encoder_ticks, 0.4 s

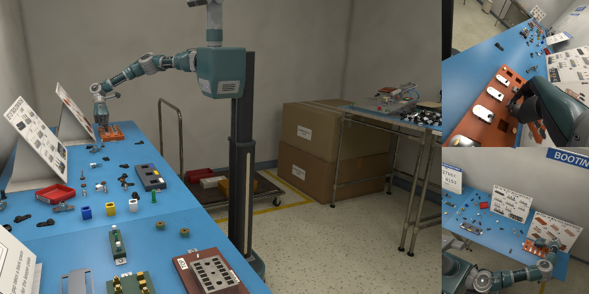R joints 86 59 -120 53 -29 75 64, 516 -406 938, 1 6 -100, 0 100 6, 3, tips 15 35 124, 15 61 125, 7 45 63, -10 42 56, -22 41 51. Torso joints 796. Base. Camera 652 1424 1389, -39 -87 -30, -92 40 1
3025,2721,682,2654,1721,2898,2775,3,15,35,124,15,61,125,7,45,63,-10,42,56,-22,41,51,796,0,0,2048

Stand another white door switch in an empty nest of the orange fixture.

3024,2720,682,2653,1721,2898,2775,7,16,32,124,15,64,125,7,44,63,-10,41,56,-21,41,52,796,0,0,2048
